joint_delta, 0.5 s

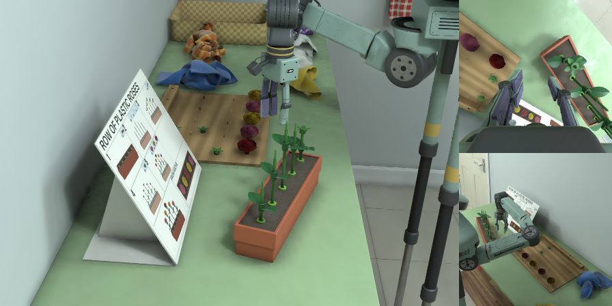R joints 30 104 -72 116 -69 100 54, 573 211 175, 0 0 -100, -60 80 0, 48. Torso joints 611. Base. Camera 603 1711 806, 5 -89 -44, -100 -7 3

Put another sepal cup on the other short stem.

R554460434447423478169500 B500500500
